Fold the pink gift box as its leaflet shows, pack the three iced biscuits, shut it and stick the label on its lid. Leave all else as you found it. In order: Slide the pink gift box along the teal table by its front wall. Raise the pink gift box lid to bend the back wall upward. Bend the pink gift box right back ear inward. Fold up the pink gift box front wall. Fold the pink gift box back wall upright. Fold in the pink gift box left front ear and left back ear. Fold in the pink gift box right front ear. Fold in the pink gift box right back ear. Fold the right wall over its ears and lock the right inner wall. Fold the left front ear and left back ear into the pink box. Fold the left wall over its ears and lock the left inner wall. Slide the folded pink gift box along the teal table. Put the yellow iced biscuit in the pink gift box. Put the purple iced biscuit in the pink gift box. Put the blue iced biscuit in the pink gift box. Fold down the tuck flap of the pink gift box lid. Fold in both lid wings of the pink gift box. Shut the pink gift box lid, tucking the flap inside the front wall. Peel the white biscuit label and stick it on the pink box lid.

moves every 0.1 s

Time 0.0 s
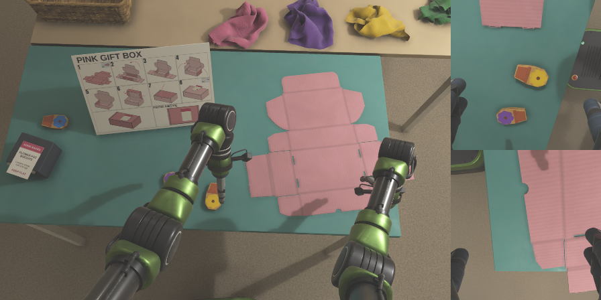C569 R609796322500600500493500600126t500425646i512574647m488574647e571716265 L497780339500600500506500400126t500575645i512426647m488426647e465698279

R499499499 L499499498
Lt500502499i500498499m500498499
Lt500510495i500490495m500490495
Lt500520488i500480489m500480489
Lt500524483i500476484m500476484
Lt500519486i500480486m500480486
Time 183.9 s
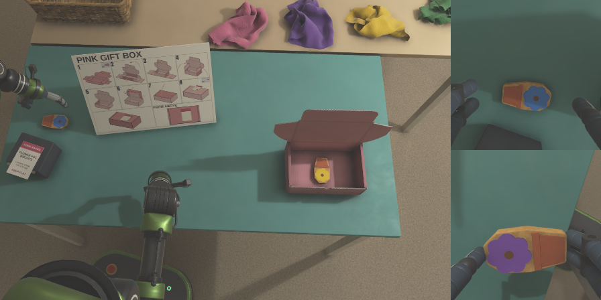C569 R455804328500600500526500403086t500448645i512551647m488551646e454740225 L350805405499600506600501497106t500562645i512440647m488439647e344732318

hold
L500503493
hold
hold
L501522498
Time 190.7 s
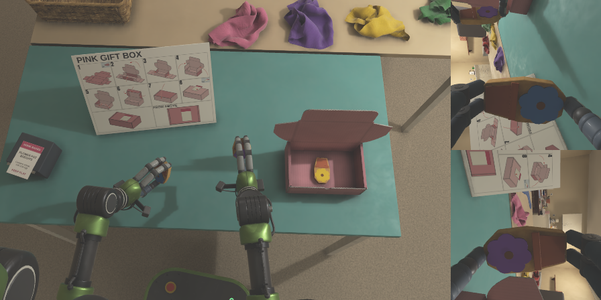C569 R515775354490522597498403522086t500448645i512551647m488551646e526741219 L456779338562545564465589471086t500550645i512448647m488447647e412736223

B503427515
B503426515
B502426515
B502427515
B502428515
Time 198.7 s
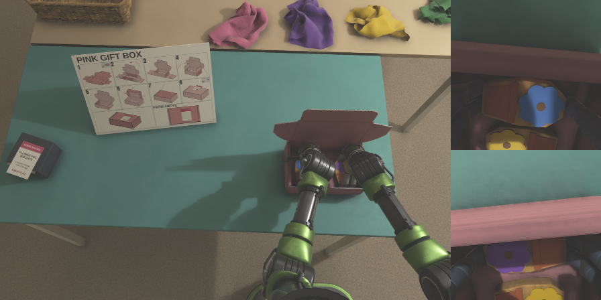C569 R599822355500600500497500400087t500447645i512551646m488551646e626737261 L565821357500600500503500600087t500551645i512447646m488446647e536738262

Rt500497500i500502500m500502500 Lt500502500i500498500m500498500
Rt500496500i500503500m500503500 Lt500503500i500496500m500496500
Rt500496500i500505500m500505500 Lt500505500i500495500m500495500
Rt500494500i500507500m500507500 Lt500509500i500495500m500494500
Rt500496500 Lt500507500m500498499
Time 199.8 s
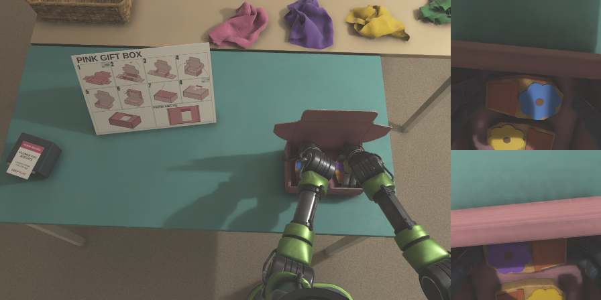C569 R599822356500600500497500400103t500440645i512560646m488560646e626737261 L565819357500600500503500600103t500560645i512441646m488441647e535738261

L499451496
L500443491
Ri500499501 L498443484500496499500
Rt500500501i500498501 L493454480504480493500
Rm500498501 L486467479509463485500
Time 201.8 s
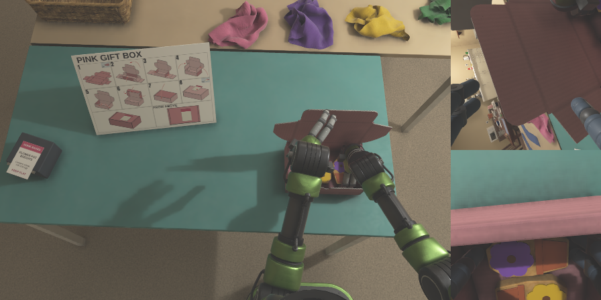C569 R598822356500600500497500400097t500444646i512558646m488557646e626737262 L563756365541549577463586465103t500560645i512441646m488441647e529741248

Rm500501501 L503496512496490484500
Rm500501500
R501504497t500498500
hold
L501500502t500494501i500506501m500505500
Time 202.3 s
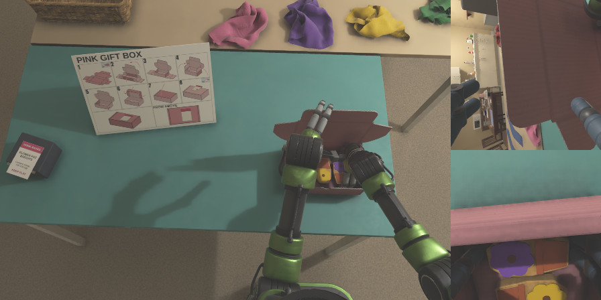C569 R598822356500600499497499400098t500442646i512558647m488558647e626737262 L564755368541546579479589459103t500560645i512441646m488441647e529741251

Ri500501500 L504501514502500499500t500487501i500513501m500512500
L507503525503500499500t500487500i500513500
L506507526503500499500t500489500i500511500m500512500
L503511519t500499500i500500499m500501500
L501517509t500495500i500504500m500505500
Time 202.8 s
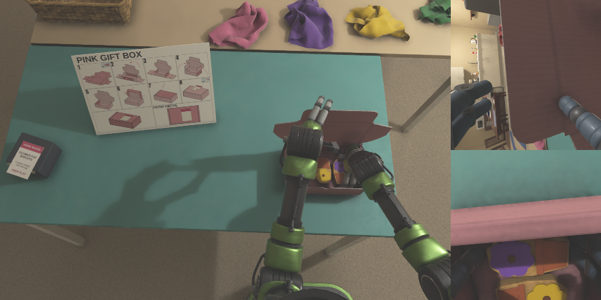C569 R598822356500600500497500400099t500442646i512558647m488558647e626737262 L566758376541544580480590461075t500546646i512454647m488454647e530740256

L500519503t500499500i500501500m500501500
L500517498t500495500i500504500m500504500
L501511496502501499500t500492500i500506500m500506500
L502506495511501494500t500491500i500507500m500507500
L503505494520500489500t500492499i500507500m500507500
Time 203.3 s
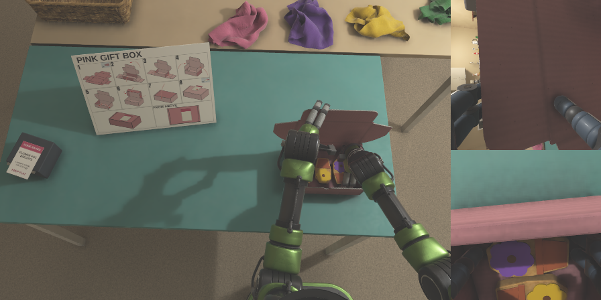C569 R598822356500600500497500400099t500442646i512558647m488558647e626737262 L566764377543540581481592465064t500540646i512458647m488460647e530740254

L505508493528500485500t500503500i500501500m500499500
L506511492532500483500t500505500
L506514493533500482500t500507500i500501500
L505516494532500483500
L503515495526499487500t500505501
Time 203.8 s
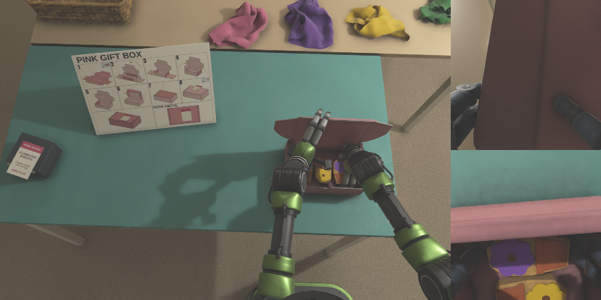C569 R598822356500600499497499400100t500441646i512557647m488558647e626736262 L569767374547492588504600506067t500542645i512456647m488459647e527742240

L502514494520499491500t500505501i500503500
L502512494515499493500i500504500
L502511494513500493500i500504499
L502512495512500494500t500505500i500505499
L502514495510500495500
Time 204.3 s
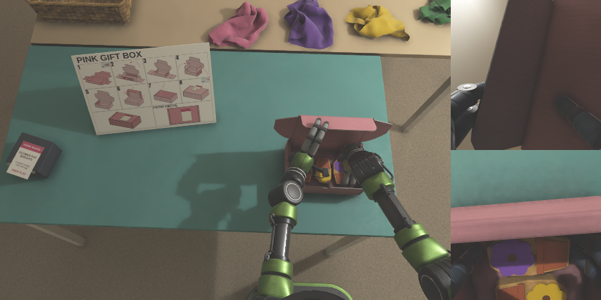C569 R598822356500600499497499400100t500441646i512557647m488558647e626736262 L570771372544466583516594529068t500543646i512458647m488457647e527742241

L502515495509499495500
L501516496508499496500m500502500
L500518496t500501500m500501500
L499516498t500496500i500504500m500504500
L499512498t500492500i500506500m500506500
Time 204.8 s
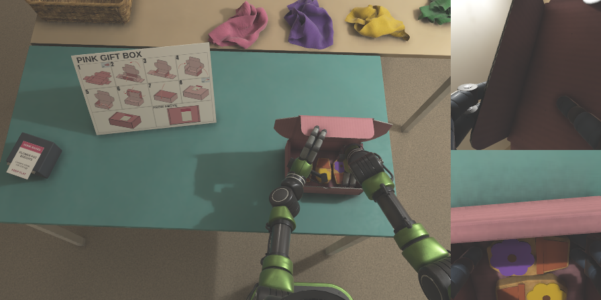C569 R598822356500600499497499400100t500441646i512557647m488558647e626736262 L570778370542457580520590538069t500543646i512458646m488457647e528741246

L499507499t500492499i500507500
L500503499t500502500i500500501m500501500
Li500499500
hold
hold
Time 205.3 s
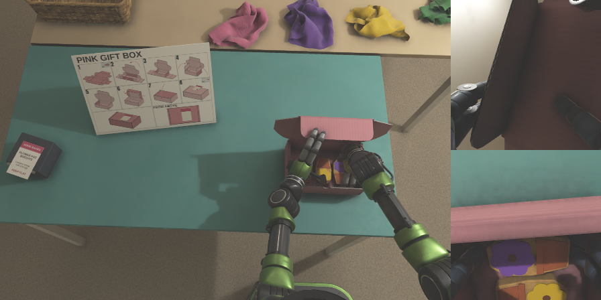C569 R598822356500600499497499400100t500441646i512557647m488558647e626736262 L570780370542457580520590539068t500542646i512457647m488457647e529741247

hold
R500500500500500500500
Li500502500m500503500
Lt500502500i500503500
R500500499 Lm500504499
Lm500505499
L500498498t500507500i500499500m500501500
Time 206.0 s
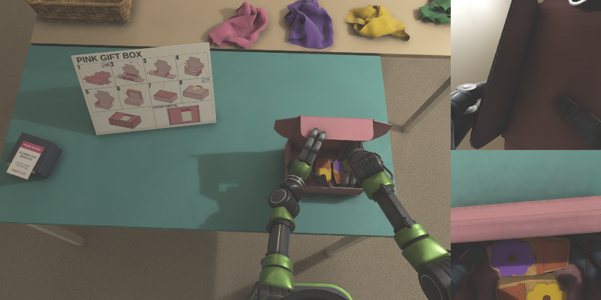C569 R598822356500600499497499400100t500441646i512558647m488558647e626736262 L570780370542457580520590539068t500542645i512457647m488457646e529741247

L498493495t500508500m500500499
L496488490499500500500t500508500i500498500m500499500
L493485486496500500500t500507500
L491485484492500500500
L490486483490500500500t500499500i500499500
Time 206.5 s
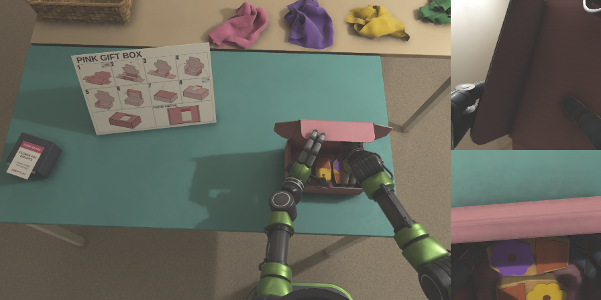C569 R598822356500600499497499400100t500441646i512559647m488558647e626737262 L568776366542461582519592534079t500550646i512455647m488455646e527742239

R500496498 L488486483488503498500t500497500
R500486497 L485486484485509494500t500496500
R500473497502500500500t500499500m500501500 L481488485481515491500m500499500
R501458497507500500500 L478492483477518489500
R504450493513500499500 L474497481474518489500
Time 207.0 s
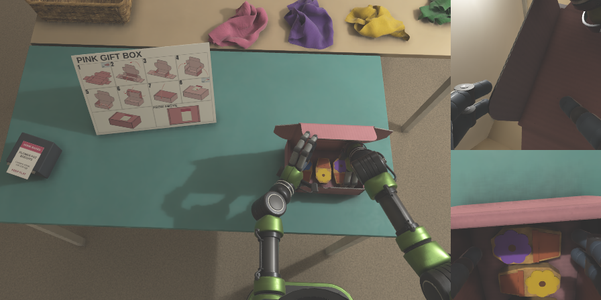C569 R598815355500600502497502400101t500441646i512559647m488559647e627738258 L561771360551477583530595508076t500547646i512454647m488454646e526742229

R510445483520500499500 L471502481470517489500
R515450472521506503500 L467505485465515489500
R519465467516520514500 L462508493460514488500
R520480469510534525500 L457510502455512487500
R521488475506543533500 L450511512450510487500
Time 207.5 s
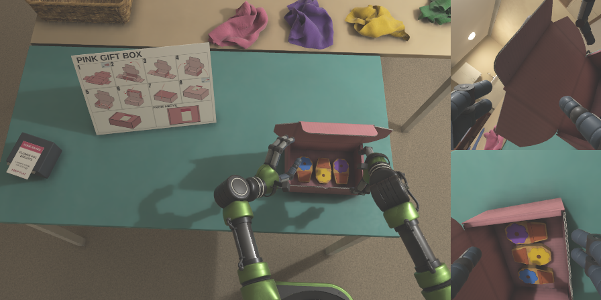C569 R604796346491596526477524406101t500440646i512559647m488559647e636742234 L547774354567508574542577453076t500547646i512454647m488454646e525742240

R522490481504546535500 L449510521450508488500
R524489487502546535500 L453509528454505489500
R525491492499546534500 L463507532461502491500
R526495497495546534500 L475504534469499493500
R527498501492546534500 L485502534475498494500
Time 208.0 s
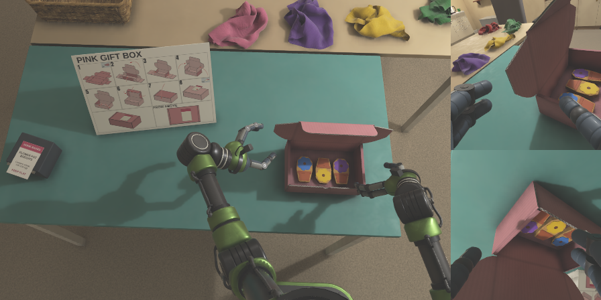C569 R613792341467584542417495445101t500440646i512559647m488559647e639741224 L528780365575538554547526416076t500547646i512454647m488454646e511733272

R527501503489545534500 L493499533478497495500
R526502505486544534500 L497496527481497496500
R523502506483542535500 L500496517488498498500
R521500508480540537500
R519496508478538538500
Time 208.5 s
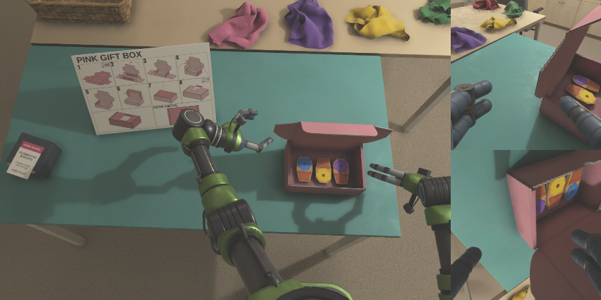C569 R623793344456574551418444510101t500440646i512559647m488559647e637742230 L526780375576546546551502414076t500547646i512454647m488454646e505722290

R518492510477536539500
R517488513476534539500
R517486517475531540500
R517485522473529541500
R516485527471528541500
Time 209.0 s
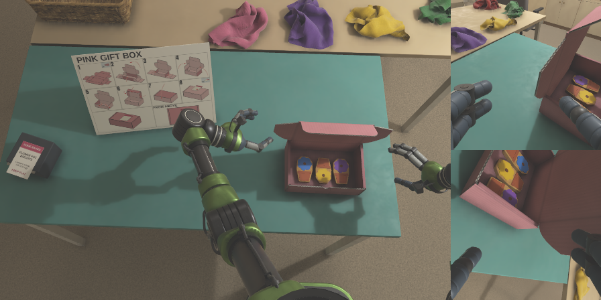C569 R630789350441562552478426564101t500440646i512559647m488559647e640741248 L526779375576546546551502414076t500547646i512454647m488454646e505722289

R515486532470526540500
R513488534469524537500
R510489535469521534500
R507491530473517528500
R504493518483511518500
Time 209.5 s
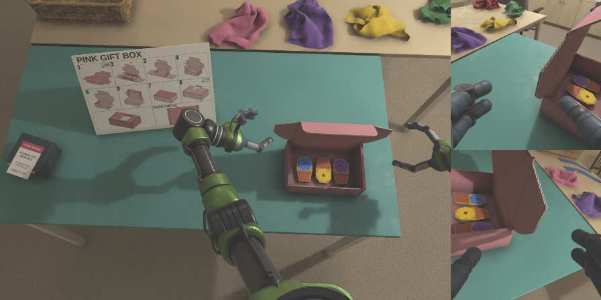C569 R635783365429550549537467587101t500440646i512559647m488559647e652731273 L527779375576546546551503414076t500547646i512454647m488454646e505722289

hold
R500498500
hold
hold
hold
